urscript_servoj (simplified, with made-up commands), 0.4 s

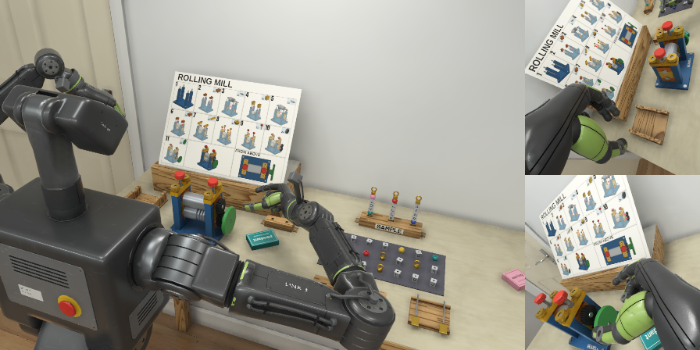R joints 32 75 -37 116 119 -25 33, 459 -182 153, -1 94 -34, 100 1 0, 48, tips 16 4 124, 15 90 125, 6 44 75, -10 40 66, -21 39 59. L joints 96 63 -60 101 102 -87 -2, 454 260 273, 0 0 -100, -71 70 0, 35, tips 15 -22 124, 24 -71 125, 6 -72 125, -10 -40 66, -21 -39 59. Torso joints 368. Base. Camera -484 -546 821, 81 29 -51, 35 -94 2
right: servoj([0.5527, 1.3018, -0.6468, 2.0305, 2.0800, -0.4278, 0.5698])
right: rq_move(128)
right: set_thumb([0.016, 0.004, 0.124])
right: set_index([0.015, 0.090, 0.125])
right: set_middle([0.006, 0.044, 0.075])
right: set_ring([-0.010, 0.040, 0.066])
right: set_little([-0.021, 0.039, 0.059])
left: servoj([1.6737, 1.0945, -1.0472, 1.7651, 1.7862, -1.5184, -0.0323])
left: rq_move(163)
left: set_thumb([0.015, -0.022, 0.124])
left: set_index([0.024, -0.071, 0.125])
left: set_middle([0.006, -0.072, 0.125])
left: set_ring([-0.010, -0.040, 0.066])
left: set_little([-0.021, -0.039, 0.059])
set_torso([0.368])
set_base([0.000, 0.000, 0.0000])

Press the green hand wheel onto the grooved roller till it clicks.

right: servoj([0.6065, 1.3703, -0.5481, 2.0035, 2.1878, -0.5491, 0.5890])
right: set_index([0.015, 0.089, 0.125])
right: set_middle([0.006, 0.044, 0.074])
right: set_ring([-0.010, 0.040, 0.067])
left: rq_move(162)
left: set_index([0.024, -0.072, 0.125])
set_base([0.000, 0.000, -0.0002])
